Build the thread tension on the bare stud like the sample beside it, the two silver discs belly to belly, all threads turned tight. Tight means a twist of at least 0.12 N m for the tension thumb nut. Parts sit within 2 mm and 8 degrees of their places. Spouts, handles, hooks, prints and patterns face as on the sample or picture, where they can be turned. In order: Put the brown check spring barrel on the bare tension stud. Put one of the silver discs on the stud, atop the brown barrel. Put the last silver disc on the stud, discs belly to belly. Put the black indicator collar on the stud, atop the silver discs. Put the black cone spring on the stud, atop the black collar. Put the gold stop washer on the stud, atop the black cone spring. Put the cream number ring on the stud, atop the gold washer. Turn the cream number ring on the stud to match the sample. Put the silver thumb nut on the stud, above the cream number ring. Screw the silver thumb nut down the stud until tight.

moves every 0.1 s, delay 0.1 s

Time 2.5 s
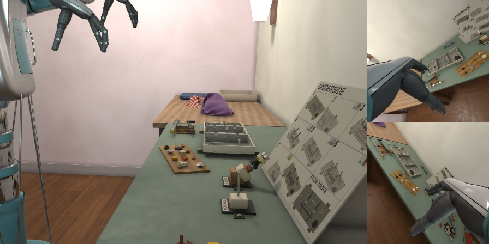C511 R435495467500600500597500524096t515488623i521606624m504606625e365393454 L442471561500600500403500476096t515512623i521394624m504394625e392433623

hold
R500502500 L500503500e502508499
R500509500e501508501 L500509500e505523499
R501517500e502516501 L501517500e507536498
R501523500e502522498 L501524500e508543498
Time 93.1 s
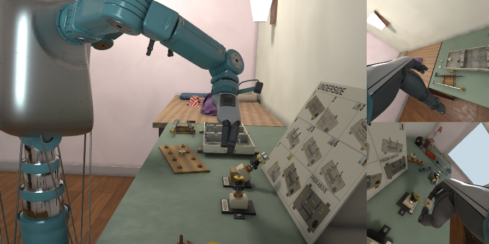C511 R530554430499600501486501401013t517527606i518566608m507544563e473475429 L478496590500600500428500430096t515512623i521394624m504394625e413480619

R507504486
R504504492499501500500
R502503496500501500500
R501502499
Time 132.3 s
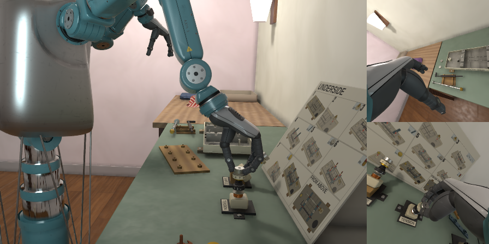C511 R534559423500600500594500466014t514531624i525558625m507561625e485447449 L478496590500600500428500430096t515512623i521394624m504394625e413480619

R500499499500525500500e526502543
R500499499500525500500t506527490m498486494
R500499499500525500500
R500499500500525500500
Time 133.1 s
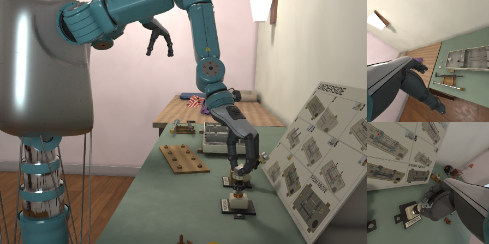C511 R534559423500600500548500412013t514531624i525558625m506560625e503455484 L478496590500600500428500430096t515512623i521394624m504394625e413480619

R499499500500524500500t507527489m500486493
R499500500500518500500
R499500500500512500500
R500500500500509500500t509527489
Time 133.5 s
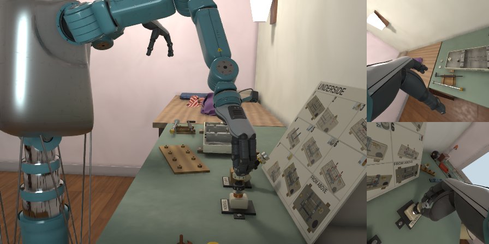C511 R534559423500600500517500401013t513531624i525558625m507561625e505457489 L478496590500600500428500430096t515512623i521394624m504394625e413480619

R500500500500509500500
R500500500500508500500
R500500500500508500500
R500500500501509500500
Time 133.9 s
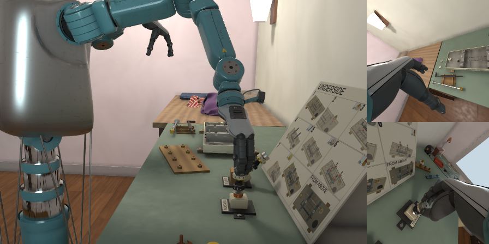C511 R534559423500600500504500400014t513531623i525558625m507561625e505458489 L478496590500600500428500430096t515512623i521394624m504394625e413480619

R500500500500500500500t511527489m498485492
hold
hold
hold
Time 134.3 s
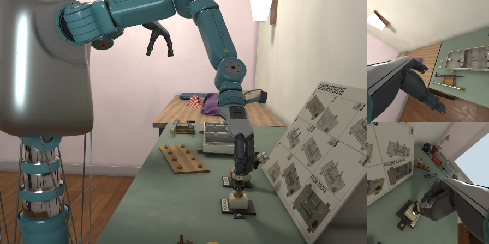C511 R534559423500600500502500400013t514531624i525558625m506560625e505458489 L478496590500600500428500430096t515512623i521394624m504394625e413480619

hold
R500500500500501500500
R500499500500506500500
R499499500501512500500
R499499500501515500500e500501493
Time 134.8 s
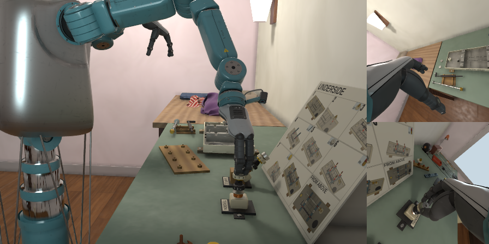C511 R534559423500600500499500400013t514531624i525558625m506560624e505459489 L478496590500600500428500430096t515512623i521394624m504394625e413480619

R500499500500514500500e499499491
R500499501499509500500
hold
hold
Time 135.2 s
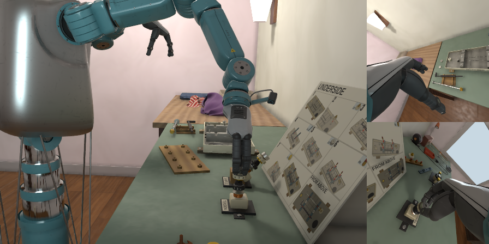C511 R534559423500600500481500402013t514531624i525558625m506560624e505459486 L478496590500600500428500430096t515512623i521394624m504394625e413480619

Rt511527489i496488495m499486493
Rt509521492i497491496m499489495
Rt503507498i499497499m500496499
Rt500499500i501500500m501500500
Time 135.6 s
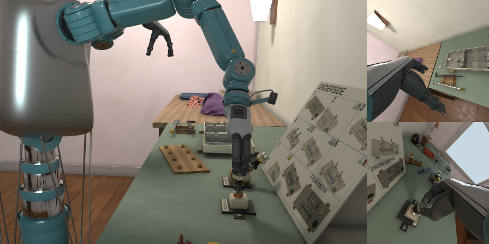C511 R534559423500600500481500402014t514531624i524559625m506561625e505459486 L478496590500600500428500430096t515512623i521394624m504394625e413480619

Rt500499500i501501500m500501500
Rt501498500i500501500m500501499
Rt501498500i500502500m500501499
Rt501495500i500507500m500505500
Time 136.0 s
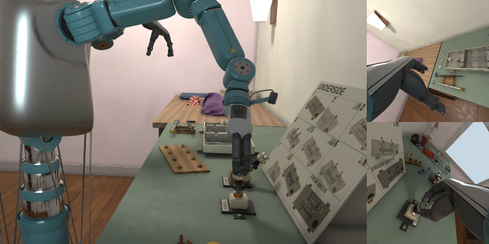C511 R534559423500600500481500402018t513529624i525561625m506563625e505459486 L478496590500600500428500430096t515512623i521394624m504394625e413480619

Rt501496500i500509500m500506500
Ri499506500m500504500
hold
Rt501498500i499502500m500502500
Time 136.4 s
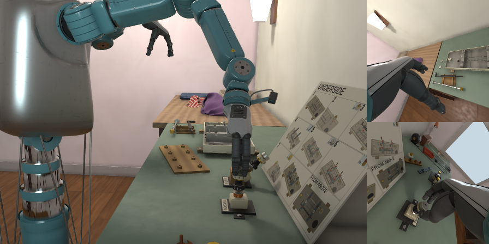C511 R534559423500600500481500402029t515525624i525569625m506569625e505459486 L478496590500600500428500430096t515512623i521394624m504394625e413480619

hold
hold
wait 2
R500492499500499500500t500493500i500507500m500507500
R499483499500497500500t500488500i500512500m500512500e494481494
